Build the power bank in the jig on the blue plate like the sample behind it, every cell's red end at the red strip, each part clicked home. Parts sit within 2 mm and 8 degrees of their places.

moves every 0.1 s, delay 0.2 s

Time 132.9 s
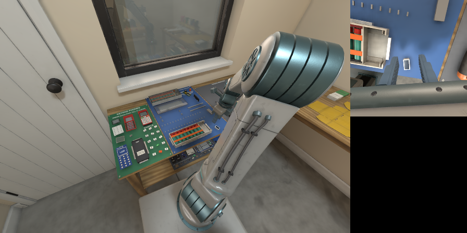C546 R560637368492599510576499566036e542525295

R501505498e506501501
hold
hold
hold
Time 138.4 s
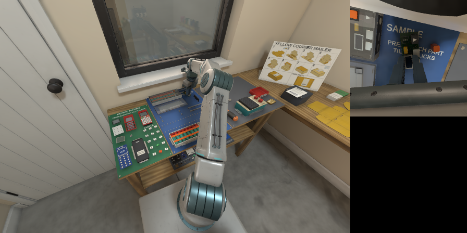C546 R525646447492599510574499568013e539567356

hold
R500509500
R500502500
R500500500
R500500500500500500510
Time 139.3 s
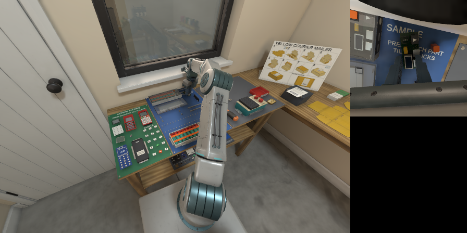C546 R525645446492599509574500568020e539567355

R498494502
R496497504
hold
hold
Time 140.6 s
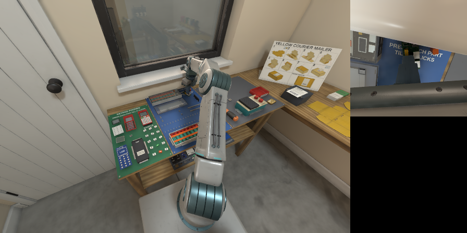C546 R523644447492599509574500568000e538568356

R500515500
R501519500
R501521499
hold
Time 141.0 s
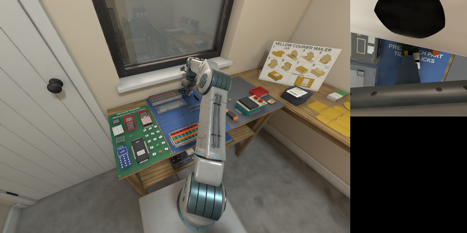C546 R523645448492599510574499568000e538568357

hold
R501516499
R501510499
R502502498
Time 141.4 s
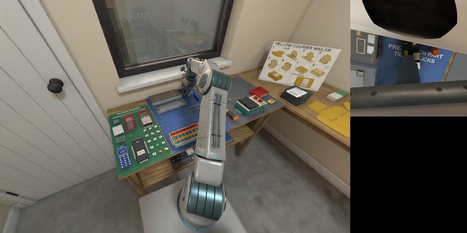C546 R523645448492599510574499568000e538568357

R503493498
R508477500503500503500
R512464505508500508536
R519471513516499515500
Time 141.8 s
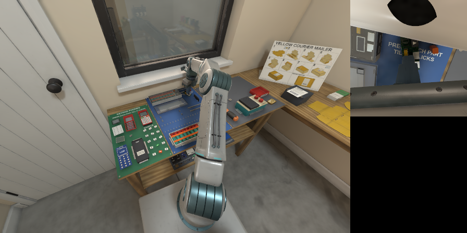C546 R525641447490599511573500568000e539566354

R521487521521499520500e550496481
R515499519519500518500
R505504513513500512500
R497507507507499506500
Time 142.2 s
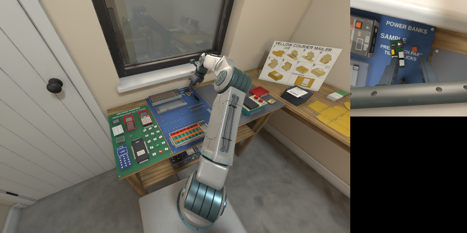C546 R532634454468589534573500568036e555563348

R498506504
hold
hold
hold
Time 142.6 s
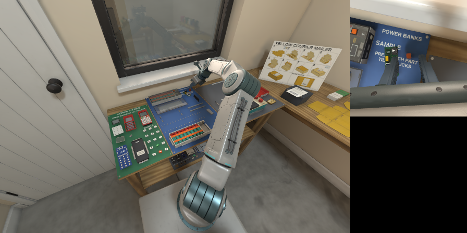C546 R532636456464585539573500569036e559565347

hold
R497507503500498500484
R494513507500496500500
R493515508500496500500
R494511506
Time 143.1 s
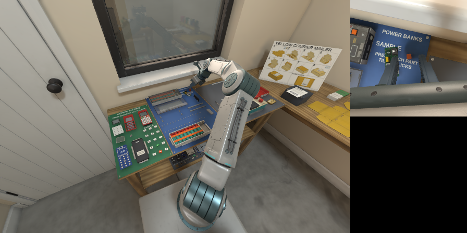C546 R531637457463585538571500570020e558567350

R496508503
R497506503
R499503501
hold
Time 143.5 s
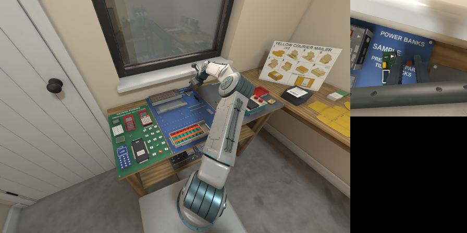C546 R529642459462585537570500572020e557571352

R501500500500500500480
hold
hold
hold
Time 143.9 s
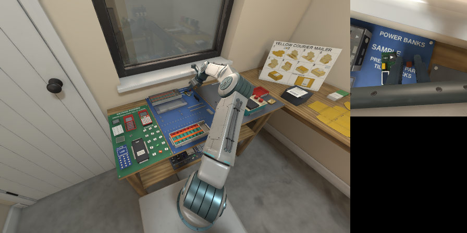C546 R529642459462585537570500572009e557571352

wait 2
R501496498
R502491495
R500483490500501500500
R494479486500502500500
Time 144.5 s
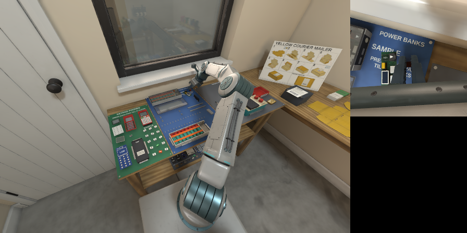C546 R529641458462585537570500572009e558569351

R479484486500503500500
R467495489500504500500
R470506495499503500500
R483508500
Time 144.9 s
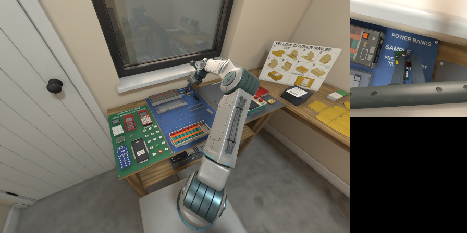C546 R522635453464585539573500569009e554561346

R493508503
R497506503
hold
hold
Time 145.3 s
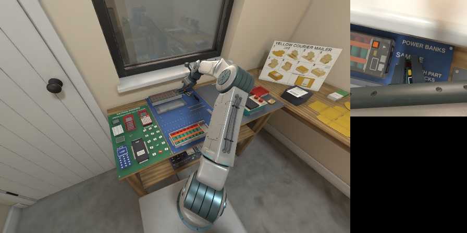C546 R517638454464585539573500568009e552561348

hold
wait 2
R501503499
R502506499
R501507500
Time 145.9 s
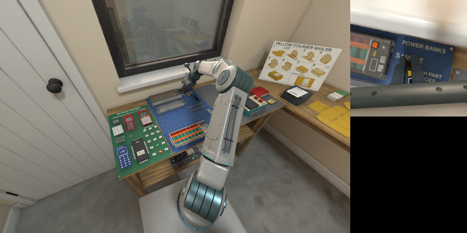C546 R517639454464585539573500568009e552562348

R500506500
R500504500
R500504499
R500506500
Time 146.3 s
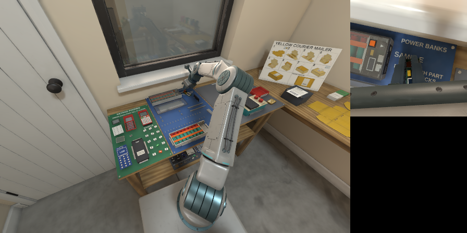C546 R517641454464585539573500568009e552562349

R500509500
R500510500
R500512500500500500500
hold
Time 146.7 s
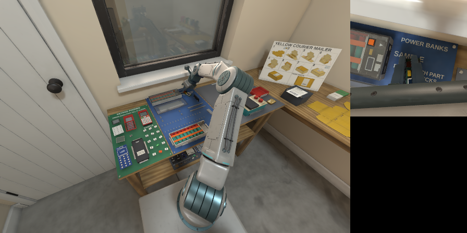C546 R517642454464584540573500568009e553563349

hold
R500506500
R501500500
R502495498
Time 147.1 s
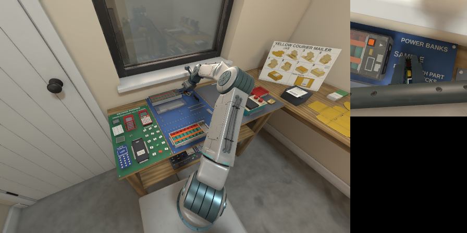C546 R517642454464584540573499568009e553563349

R504489496
R507483493
R509480488
R512481473500501500500
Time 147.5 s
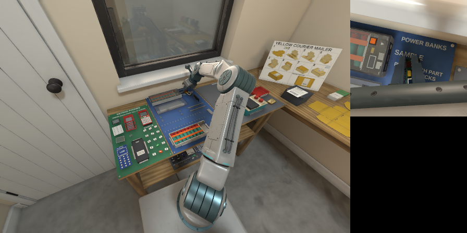C546 R519638452464585539573500568009e553560346

R514483457500503500500
R514488447500503500500
R512493444499503500500
R511496444499503500500
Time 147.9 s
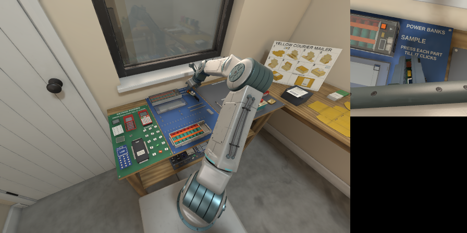C546 R524631437465584541576499565009e557547332

R511497444500505500500
R512499444500507500500
R512500444499508500500
R511500444499508500500
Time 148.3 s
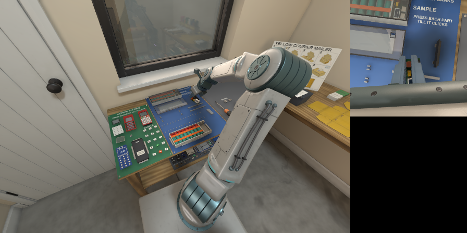C546 R529630413469584544580499560009e557535313

R511500445500509500500e489481452
R510501450500507501500e487485457
R509502455500505501500e485488463
R507503461499504500500e484491468
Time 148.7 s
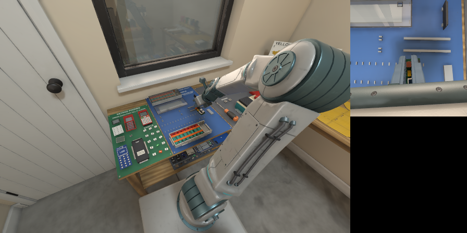C546 R534630391474584547587499550009e552527293

R507503465499504500500e486493472
R506504468500503500500
R505504471500503500500
R504505479
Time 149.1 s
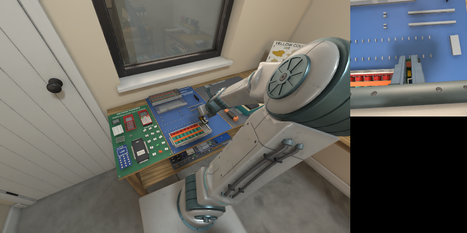C546 R536631376476584548589499545009e546524281

R502507489
R500506497
R499504500
hold
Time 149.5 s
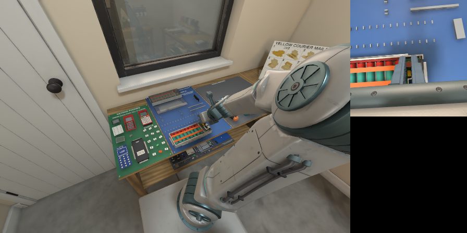C546 R537633370477584548590499543009e546524277

hold
hold
R500504501
R500508501500499500500
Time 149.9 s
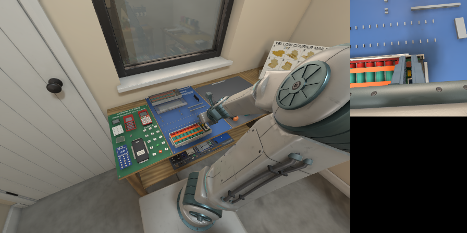C546 R537634370477584548590499543009e547524278

R500509501
R500508500500501500500
R500506500500502500500
R500505500
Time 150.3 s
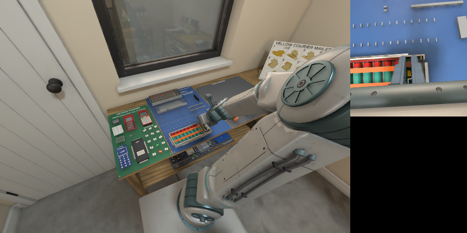C546 R537637370477584548590500544009e550525280

R500504500
R500503500
hold
R500501500500500500510
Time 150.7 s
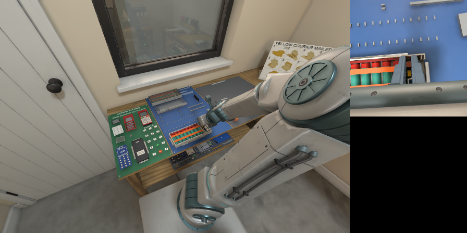C546 R537639370477584549590500543009e552525281

R500501500500500500509
hold
hold
hold
